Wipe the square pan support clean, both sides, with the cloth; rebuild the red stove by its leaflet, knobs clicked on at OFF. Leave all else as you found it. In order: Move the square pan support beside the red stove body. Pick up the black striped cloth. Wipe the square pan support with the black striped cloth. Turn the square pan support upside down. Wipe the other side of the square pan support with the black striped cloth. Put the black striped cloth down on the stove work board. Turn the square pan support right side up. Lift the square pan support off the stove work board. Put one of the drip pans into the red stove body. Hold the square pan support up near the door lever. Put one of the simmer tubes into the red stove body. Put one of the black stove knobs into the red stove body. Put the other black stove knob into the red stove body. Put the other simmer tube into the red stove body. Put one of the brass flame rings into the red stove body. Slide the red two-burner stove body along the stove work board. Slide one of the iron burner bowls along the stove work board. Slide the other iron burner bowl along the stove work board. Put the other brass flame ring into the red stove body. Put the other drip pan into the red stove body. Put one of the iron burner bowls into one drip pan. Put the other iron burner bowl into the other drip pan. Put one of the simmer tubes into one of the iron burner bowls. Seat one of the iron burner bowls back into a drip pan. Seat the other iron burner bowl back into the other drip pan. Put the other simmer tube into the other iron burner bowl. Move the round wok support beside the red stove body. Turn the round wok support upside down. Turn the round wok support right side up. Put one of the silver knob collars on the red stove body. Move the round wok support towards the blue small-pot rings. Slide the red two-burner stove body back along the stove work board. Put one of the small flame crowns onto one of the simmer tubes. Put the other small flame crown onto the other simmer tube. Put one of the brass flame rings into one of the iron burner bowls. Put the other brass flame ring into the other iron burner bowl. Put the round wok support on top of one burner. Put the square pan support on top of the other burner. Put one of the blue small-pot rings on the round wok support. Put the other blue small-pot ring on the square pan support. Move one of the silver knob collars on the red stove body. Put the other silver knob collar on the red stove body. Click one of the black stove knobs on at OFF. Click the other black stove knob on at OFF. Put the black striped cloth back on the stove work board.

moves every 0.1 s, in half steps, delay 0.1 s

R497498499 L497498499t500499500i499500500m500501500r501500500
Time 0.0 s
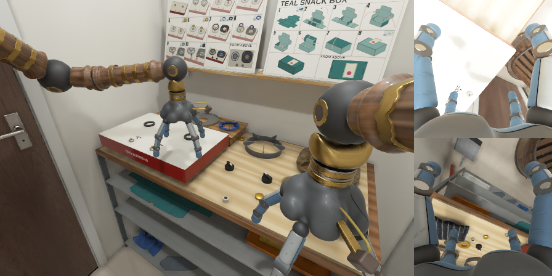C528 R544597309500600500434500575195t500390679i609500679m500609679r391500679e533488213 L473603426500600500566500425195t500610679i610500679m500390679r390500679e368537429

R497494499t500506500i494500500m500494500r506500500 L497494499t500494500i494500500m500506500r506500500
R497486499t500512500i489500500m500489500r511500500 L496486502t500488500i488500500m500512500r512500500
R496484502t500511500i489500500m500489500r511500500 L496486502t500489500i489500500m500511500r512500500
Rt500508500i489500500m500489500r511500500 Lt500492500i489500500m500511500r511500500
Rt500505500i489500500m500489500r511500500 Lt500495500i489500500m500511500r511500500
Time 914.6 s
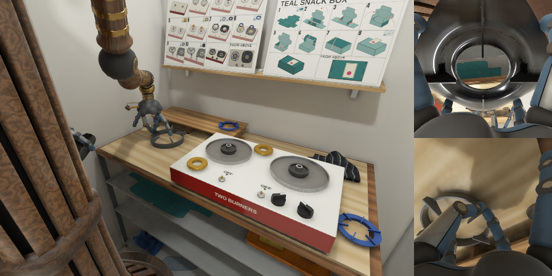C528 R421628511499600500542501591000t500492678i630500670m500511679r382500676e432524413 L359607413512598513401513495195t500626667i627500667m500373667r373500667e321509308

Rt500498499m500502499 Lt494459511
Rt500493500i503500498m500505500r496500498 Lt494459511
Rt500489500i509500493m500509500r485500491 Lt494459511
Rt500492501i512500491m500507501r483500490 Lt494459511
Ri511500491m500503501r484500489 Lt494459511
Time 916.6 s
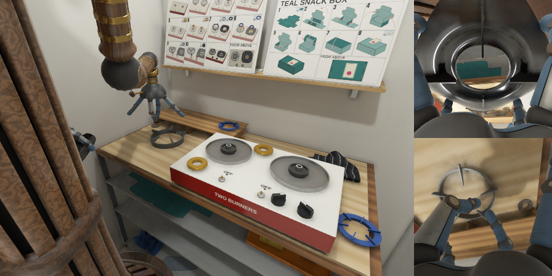C528 R430606506499600500507500600019t500480679i645500659m500519679r357500660e438530402 L359607413512598513401513495195t500626667i627500667m500373667r373500667e321509308

Lt494459511
Lt494459511
Lt494459511
Lt494459511
Re497510499 L501496497t494459511e499510498
R501496497e497522499 Lt494459511e498518496
R501496497e500530500 Lt494459511e499524494
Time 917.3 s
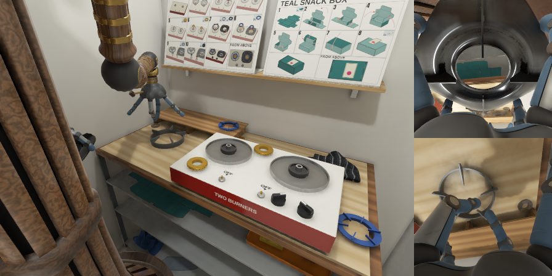C528 R430607505499600499507501600019t500480679i645500659m500519679r357500660e437530402 L359606413512598513401513495195t500626667i627500667m500373667r373500667e321510308

Re498532501 Lt494459511e499528494
Re496534502 Lt494459511e500532496
Re497536504 Lt494459511e500534496
Re497538504 Lt494459511e498534496
Re497536504 Lt494459511e498534496
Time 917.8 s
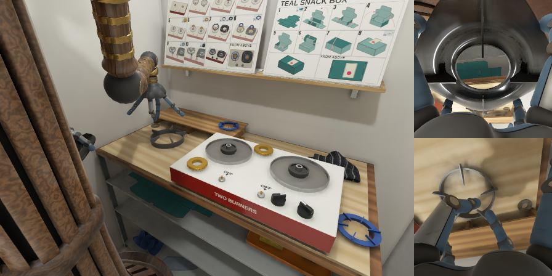C528 R430606505499600500507500600019t500480679i645500659m500519679r357500660e437540402 L359606413512598513401513495195t500626667i627500667m500373667r373500667e321517306

Re496532505 Lt494459511e501532497
R502500499e496528505 Lt494459511e501528497
Re497522504 Lt494459511e500522500
R501500497 L500500500t494459511
Lt494459511
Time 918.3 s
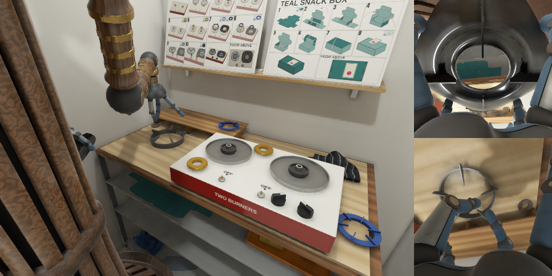C528 R430606505499600500507500600019t500480679i645500659m500519679r357500660e436548403 L359606413512598513401513495195t500626667i627500667m500373667r373500667e321525305

L501500497t494459511
Lt494459511
Lt494459511
Lt494459511
Lt494459511
Rt500492503m500508503 Lt494459511
Rt500467508m500533508 Lt494459511
Rt500438506m500564506 Lt494459511
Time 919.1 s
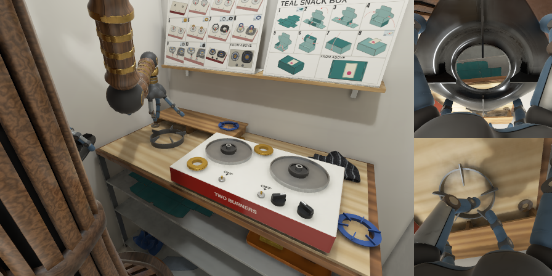C528 R430606505500600499507501600029t500475681i645500659m500524681r357500660e436548403 L359607413512598513401513495195t500626667i627500667m500373667r373500667e321525305

Rt500434500m500576497 Lt494459511
Rt500446492m500559492 Lt494459511
Rt500469492 Lt494459511
Rt500485495 Lt494459511
Lt494459511
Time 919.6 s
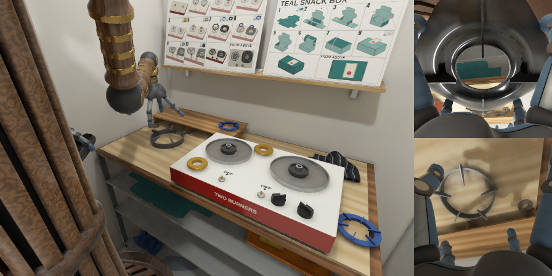C528 R430606505500600499507501600195t500393680i645500659m500607680r357500660e436548403 L359607413512598513401513495195t500626667i627500667m500373667r373500667e321525305

Lt494459511
Lt494459511
Rt500503501m500499500r497500497 Lt494459511i433500513
R497500499500496500500t500512501m500494500 Lt494459511
R494502501501492502500t500513500m500489500 Lt494459511
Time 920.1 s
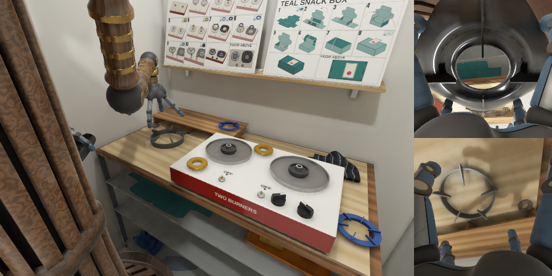C528 R430606505500600499507501600195t500392679i645500659m500608679r358500661e436548403 L359607413512598513401513495195t500626667i627500667m500373667r373500667e321525305

R486508503499484503500t500510499m500489499 Lt494459511
R480512506499476503500t500506499m500490499 Lt494459511
R474516506499468503500t500505500m500489500 Lt494459511
R468518507498462505500t500505500m500488500 Lt494459511
R464520509498460505500t500506500m500488500 Lt494459511
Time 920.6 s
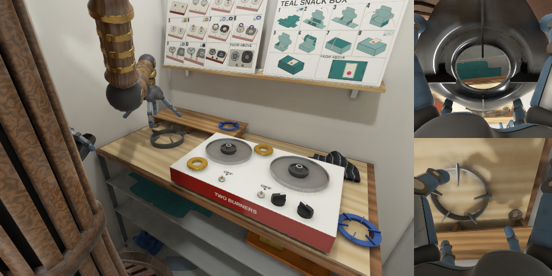C528 R425610507497600498484502599163t500408679i645500659m500590679r358500661e436547405 L359607413512598513401513495195t500626667i627500667m500373667r373500667e321525305

R465520511498458505500t500507500m500488500 Lt494459511
R467518510498458505500t500508500m500488500 Lt494459511
R467520510498458505500t500508500m500488500 Lt494459511
R464520509498458505500t500508500m500488500 Lt494459511
R466520508496458506500t500508500m500488500 Lt494459511
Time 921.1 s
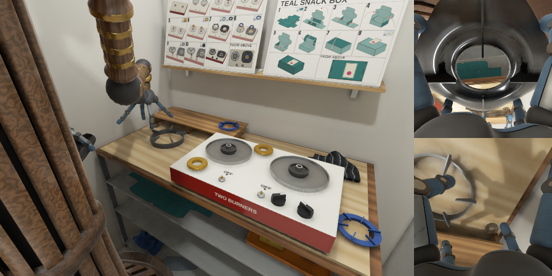C528 R415616511494600493447503585133t500419679i645500659m500572679r358500661e433544411 L359607413512598513401513495195t500626667i627500667m500373667r373500667e321525305

R465518511498458505500t500508500m500488500 Lt494459511
R465518511498458505500t500508500m500488500 Lt494459511
R466520508498460505500t500510500m500488500 Lt494459511
R468522507498462505500t500512500m500488500e484484531 Lt494459511
R472522507500468504500t500512500m500488496 Lt494459511
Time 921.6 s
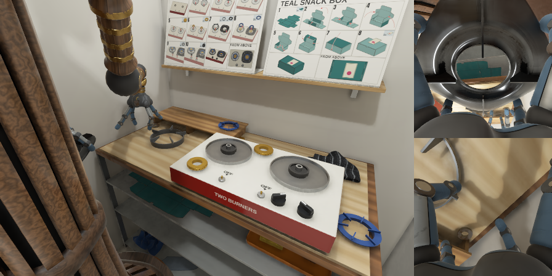C528 R405622514493599488418502557101t500433679i645500659m500554679r358500661e431539420 L358607413512598513401513495195t500626667i627500667m500373668r373500667e321525305

R478524505498474505500t500512500m500488492 Lt494459511
R487524505496482505500t500512500m500497499 Lt494459511
R495526503494488505500t500512499m500496496 Lt494459511
R497522499t500512493 Lt494459511
R500518500t500505498i501500499m500491495r501506501 Lt494459511
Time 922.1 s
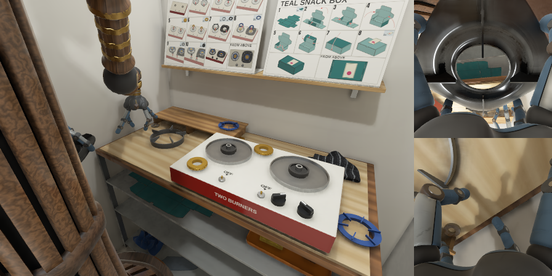C528 R401625515496600492411500545069t500453678i645500659m500541673r353494656e429538422 L359607413512598513401513495195t500626667i627500667m500373667r373500667e321526305

Rt500516496i498500502m500478488r505506505 Lt494459511
Rt500523493i494500505m500469481r509506508 Lt494459511
Rt500519493i491500507m500479487r512506511 Lt494459511
Rt500492498i505500496m500516506r502504502 Lt494459511
Rt500483502i510500491m500527515r502505502 Lt494459511
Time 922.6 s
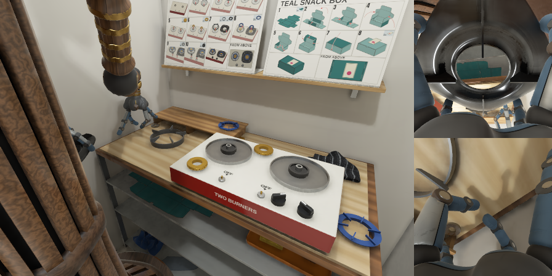C528 R401625516496600494411499545015t500478669i635500667m500513656r355493658e429539421 L359607413512598513401513495195t500626667i627500667m500373667r373500667e321526305

R501516497481492507500t500486501r501508500 Lt494459511
Rt500495500i505500496r500510500 Lt494459511
Rt500497501i505500496r502510502 Lt494459511
Rt500499500i503500497r502508502 Lt494459511
Rt500500499r503509503 Lt494459511
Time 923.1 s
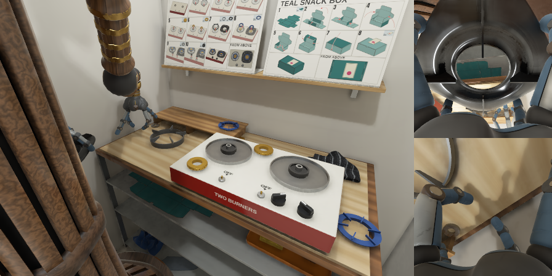C528 R400626515496600493411500545059t500460671i645500658m500539671r351496654e429539420 L358607413512598513401513495195t500626667i627500667m500373667r373500667e321526305

Ri502500498r504510503 Lt494459511
Rr504510504 Lt494459511
Rt500499501r505509504 Lt494459511
Rr505509504 Lt494459511i433499513
Rr507509506 Lt494459511
R502508504r506508505 Lt494459511
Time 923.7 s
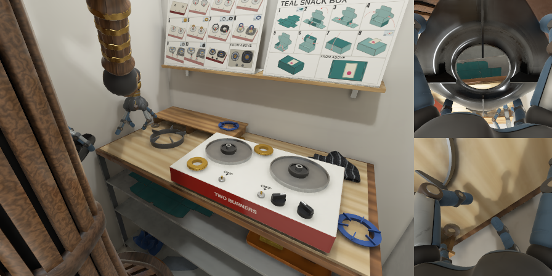C528 R400626515496600493411500545060t500460671i644500659m500539671r351500654e429539421 L358607413512598513401513495195t500626667i627500667m500373667r373500667e321526305

R502504504 Lt494459511
R503500501r507506506 Lt494459511
R501498497 Lt494459511
R497498490r507504506 Lt494459511
R496498484r508503507 Lt494459511
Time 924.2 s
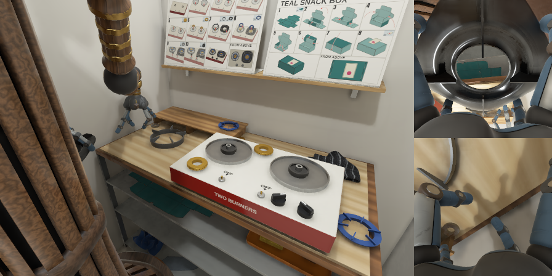C528 R400624515495599491410500544060t500460671i644500659m500539671r351505654e429538422 L359607413512598513401513495195t500626667i627500667m500373667r373500667e321526305

R495500482r509503508 Lt494459511
R497500486r504497504 Lt494459511
Rr498494498 Lt494459511
R502496495r496494497 Lt494459511
Lt494459511
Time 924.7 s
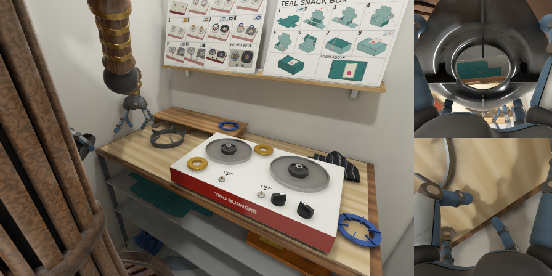C528 R399624512494599486409500542060t500460671i644500659m500539671r357503660e428538422 L358607413512598513401513495195t500626667i627500667m500373667r373500667e321526305

Lt494459511
Rr500499500 Lt494459511
Lt494459511
Lt494459511
Lt494459511
Lt494459511
Lt494459511
Lt494459511
Lt494459511
Lt494459511
Lt494459511i433500513
Lt494459511
Lt494459511
Lt494459511
Lt494459511
Lt494459511
Lt494459511
R504502498 Lt494459511
R504506500 Lt494459511
R504510503 Lt494459511
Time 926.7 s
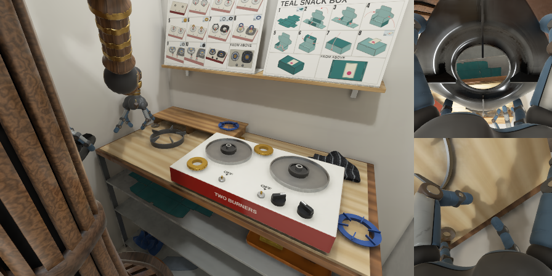C528 R399624512493599486409500542060t500460671i644500659m500539671r354500658e428538422 L358607413512598513401513495195t500626667i627500667m500373667r373500667e321526305

R504518503 Lt494459511
R505522504 Lt494459511
R505520506 Lt494459511
R505518504 Lt494459511
R504516503 Lt494459511
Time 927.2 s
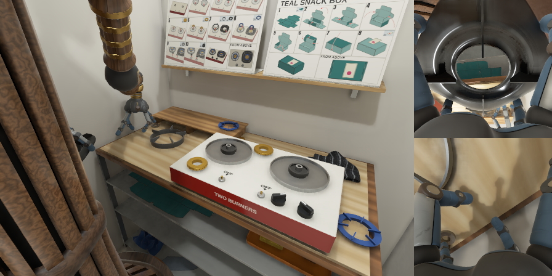C528 R400630514493599485409500542060t500460671i644500659m500539671r354500658e428536425 L358607413512598513401513495195t500626667i627500667m500373667r373500667e321526305

R504514500 Lt494459511
R503512501 Lt494459511
R502510499 Lt494459511
R502508499 Lt494459511
R501504497 Lt494459511
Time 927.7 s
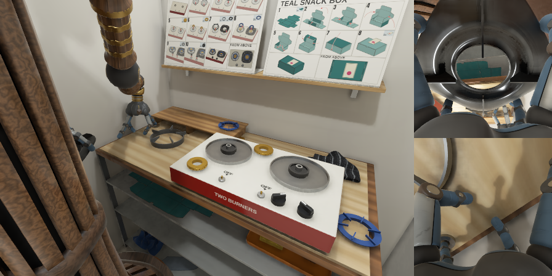C528 R400634514493599485409500542060t500460671i644500659m500539671r354500658e429535427 L358607413512598513401513495195t500626667i627500667m500373667r373500667e321526305

R498500492 Lt494459511
R496498484 Lt494459511
R492498475 Lt494459511
R486498469 Lt494459511
R484500465 Lt494459511
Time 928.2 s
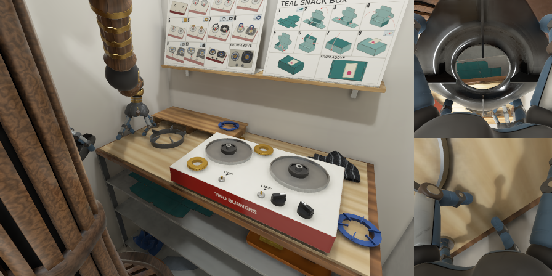C528 R399634512493599486409500542060t500460671i644500659m500539671r354500658e429537424 L358607413512598513401513495195t500626667i627500667m500373667r373500667e321526305

R485500463 Lt494459511
R486500460 Lt494459511
R486498455 Lt494459511
R485498454 Lt494459511
R484500452 Lt494459511i433499513
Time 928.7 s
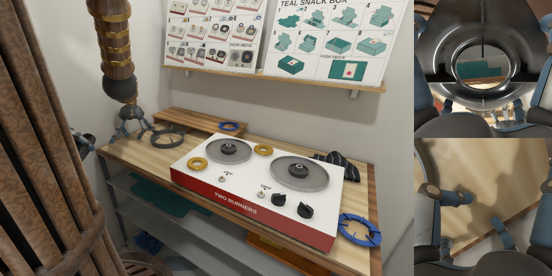C528 R395634502493599486409500542060t500460671i644500659m500539671r354500658e429543414 L358607413512598513401513495195t500626667i627500667m500373667r373500667e321526305

R484500452 Lt494459511
R484498452 Lt494459511
R485498454 Lt494459511
R485500454 Lt494459511
R484500452 Lt494459511
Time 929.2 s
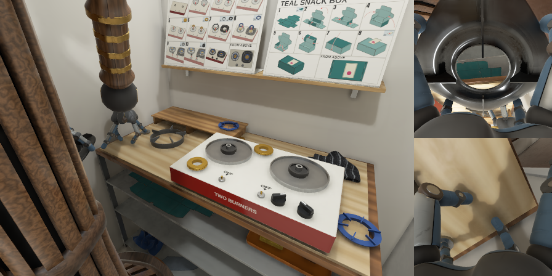C528 R390634489494599486409500542060t500460671i644500659m500539671r354500658e432548403 L358607413512598513401513495195t500626667i627500667m500373667r373500667e321526305

R485498454 Lt494459511
R486500455 Lt494459511
R490500463 Lt494459511
R493500472 Lt494459511
R496492484 Lt494459511
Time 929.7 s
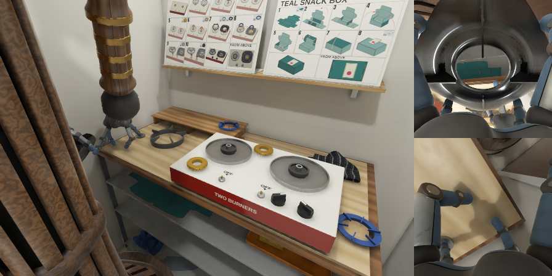C528 R386635478494599486409500542060t500460671i644500659m500539671r354500658e435551394 L358607413512598513401513495195t500626667i627500667m500373667r373500667e321526305

R500482491 Lt494459511
R501474497 Lt494459511
R502472499 Lt494459511
R502476499 Lt494459511
Lt494459511
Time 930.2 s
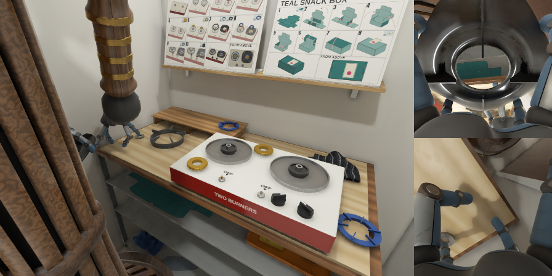C528 R385630476493599486409500542060t500460671i644500659m500539671r354500658e436552393 L358607413512598513401513495195t500626667i627500667m500373667r373500667e321526305

Lt494459511
Lt494459511
Lt494459511
R504498503 Lt494459511
R508498512502500499500 Lt494459511
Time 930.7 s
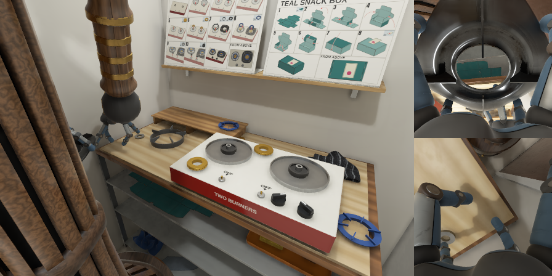C528 R385629476493599486409500542060t500460671i644500659m500539671r354500658e436552393 L358607413512598513401513495195t500626667i627500667m500373667r373500667e321526305

R514500527504502498500 Lt494459511
R522500543505504497500 Lt494459511
R529500561507506496500e482488527 Lt494459511
R538500579511508495500 Lt494459511
R539502586512508494500 Lt494459511
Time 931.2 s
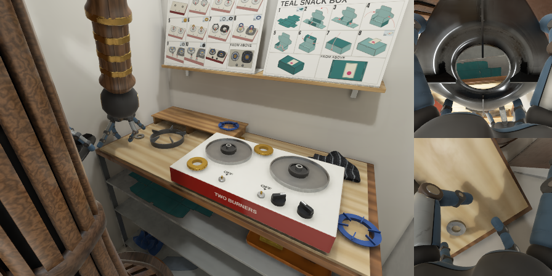C528 R391629488495599490411500545060t500460671i644500659m500539671r354500658e434550398 L359607413512598513401513495195t500626667i627500667m500373667r373500667e321526305

R541502585512508494500 Lt494459511
R536504574511506495500 Lt494459511
R530508559509504495500 Lt494459511
R522510538507504496500 Lt494459511
R513510520 Lt494459511
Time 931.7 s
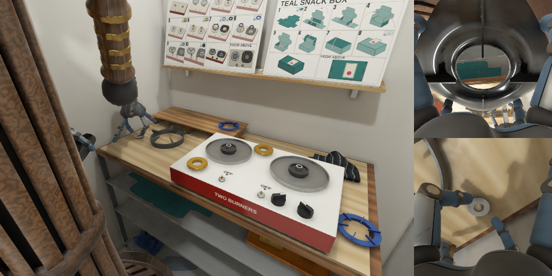C528 R400631509499600498414500550060t500460671i644500659m500539671r354500658e430545410 L358607413512598513401513495195t500626667i627500667m500373667r373500667e321526305

R504506507 Lt494459511
R501502502503500501500 Lt494459511i433500513
Lt494459511
R503498496 Lt494459511
Lt494459511
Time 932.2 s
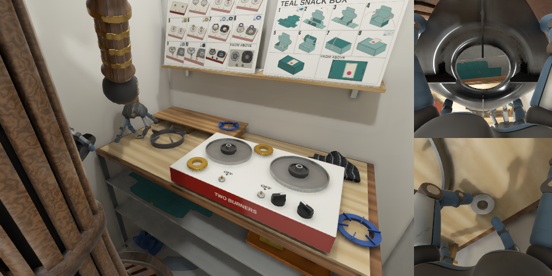C528 R401633511500600500414500551060t500460671i644500659m500539671r354500658e430544412 L358607413512598513401513495195t500626667i627500667m500373667r373500667e321526305

R501502497 Lt494459511
R503508496 Lt494459511
R503514496 Lt494459511m501565513
R503518496 Lt494459511
R504518498502502499500 Lt494459511r564499512
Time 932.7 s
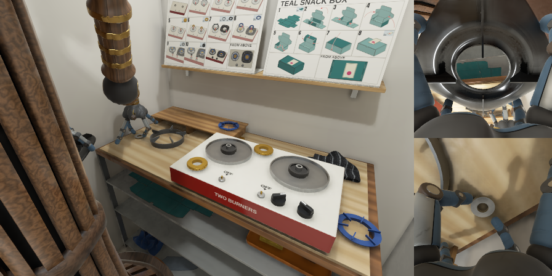C528 R401635510500600500414500551060t500460671i644500659m500539671r354500658e430544412 L358607413512598513401513495195t500626667i627500667m500373668r373500667e321526305

R504516498 Lt494459511i433499513
R502510499 Lt494459511
Lt494459511
Rt500502499i502500498m500498497 Lt494459511
Rt500505494m500495493 Lt494459511
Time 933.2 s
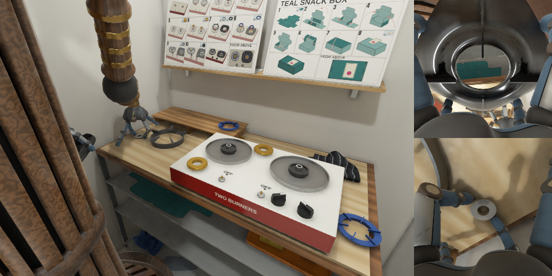C528 R402637510501600500415501552060t500460670i644500659m500539671r354500658e430543413 L359607413512598513401513495195t500626667i627500667m500373667r373500668e321526305

Rt500505493 Lt494459511
Ri502500498m500496495 Lt494459511r563499512
Rt500501498m500496498 Lt494459511
Rt500501499 Lt494459511r564499512
Rt500502500 Lt494459511
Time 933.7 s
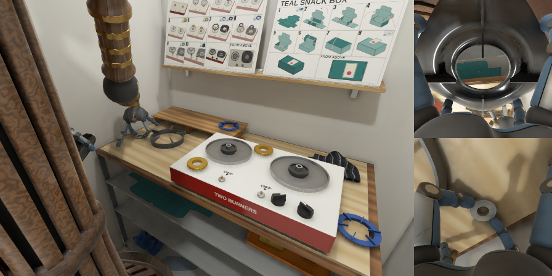C528 R402638510500600500414500552047t500466663i643500660m500532663r354500658e430543413 L358607413512598513401513495195t500626667i627500667m500373667r373500667e321526305

Rt500503500 Lt494459511
Rt500505498i501500499m500490494r503500502 Lt494459511r563499512
Rt500510495i497500502m500482489r507500506 Lt494459511
Rt500512494i493500506m500479487r508500506 Lt494459511r564499512
Rt500512493i492500506m501480488r508500506 Lt494459511
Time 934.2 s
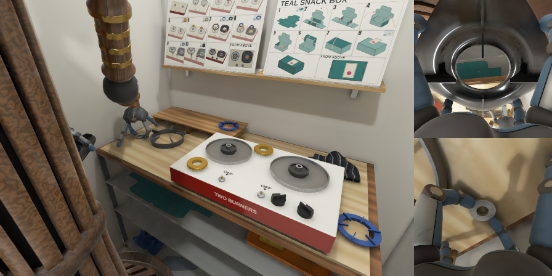C528 R402638510500600500414500552046t500466664i639500664m499532663r358500661e430543413 L358607413512598513401513495195t500626667i627500667m500373667r373500667e321526305

Ri494500504m503481489r508500506 Lt494459511
R503492496t500511493i495500503m504482490r508500505 Lt494459511r563499512
R503482496i494500504m504483490r508500505 Lt494459511
R501466497i493500504m503484490r508500505 Lt494459511
R500450500t500510494i493500504m502485491r508500505 Lt494459511r564499512
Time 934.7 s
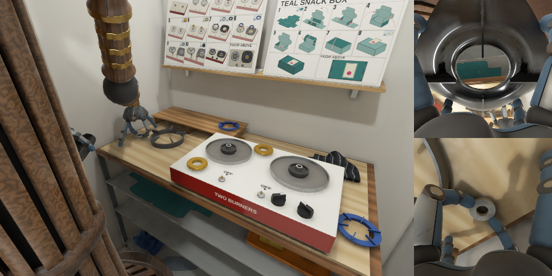C528 R402636510500600500414500552045t500466664i629500671m499531663r371500670e431544412 L358607413512598513401513495195t500626667i627500667m500373667r373500667e321526305

R500436500r509500505 Lt494459511
R501428497t500509494i495500502m502486492r509500504 Lt494459511
R507428492i496500502r507500503 Lt494459511r563499512
R513434486i496500502 Lt494459511
R528446472i495500502e508512476 Lt494459511
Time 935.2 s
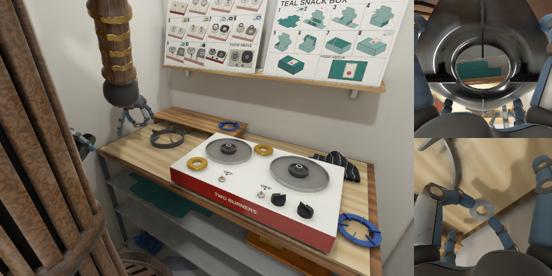C528 R402618509500600501415500552045t500466664i620500675m499531663r383500676e432545409 L358607413512598513401513495195t500626667i627500667m500373667r373500667e321526305

R545460457 Lt494459511r564499512
R562474441 Lt494459511
R574484429m502487492 Lt494459511
R580490423 Lt494459511r563499512
R583492421 Lt494459511
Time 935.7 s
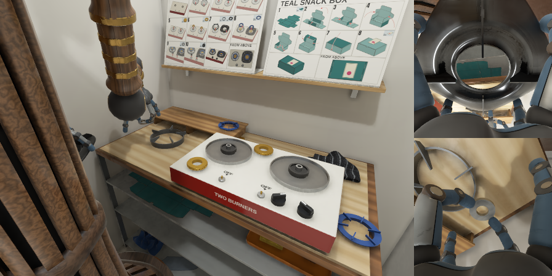C528 R417609495500600501414499552045t500466664i616500677m499531663r384500677e440551396 L359607413512598513401513495195t500626667i627500667m500373667r373500668e321526305

R582492422497502499500 Lt494459511
R582492422 Lt494459511r564499512
R582490422 Lt494459511
R581490421 Lt494459511
R579490421 Lt494459511r563499512
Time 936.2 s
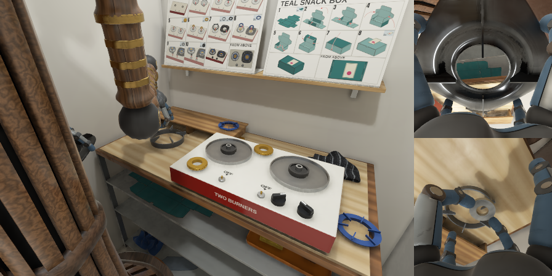C528 R438607475500600501415500552046t500466664i616500677m499531663r384500677e454556376 L359607413512598513401513495195t500626667i627500667m500373667r373500668e321526305

R579492421500502500500 Lt494459511
R580492423 Lt494459511
R580492423497502499500e548490426 Lt494459511r564499512
R577492422e545486425 Lt494459511
R577496422 Lt494459511
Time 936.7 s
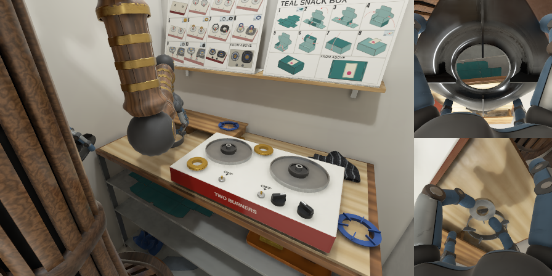C528 R460604454500600501416500554046t500466664i616500677m499531663r384500677e467555354 L359607413512598513401513495195t500626667i627500667m500373667r373500668e321526305

R578502424 Lt494459511r563499512
R578504424500502500500m503487493 Lt494459511
R578506424 Lt494459511
R578508424 Lt494459511
R578506424 Lt494459511
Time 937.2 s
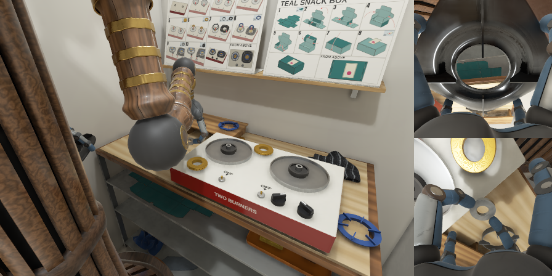C528 R481605433500600501416500554046t500466664i616500677m501531664r384500677e476549332 L359607413512598513401513495195t500626667i627500667m500373667r373500667e321526305

R578506424 Lt494459511r564500512
R578508424499502498500m500488493 Lt494459511
R578508424 Lt494459511r563500512
R576506425 Lt494459511
R576506425 Lt494459511
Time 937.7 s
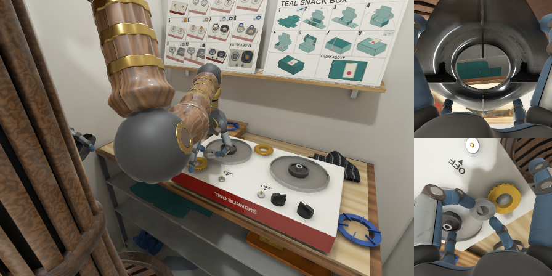C528 R503607412500600500416500555046t500467664i616500677m500532664r384500677e479540312 L359607413512598513401512495195t500626667i627500667m500373668r373500667e321526305

R576508425500502500500t500508495 Lt494459511
R576510425 Lt494459511
R567512434 Lt494459511
R557514444 Lt494459511
R539520462 Lt494459511
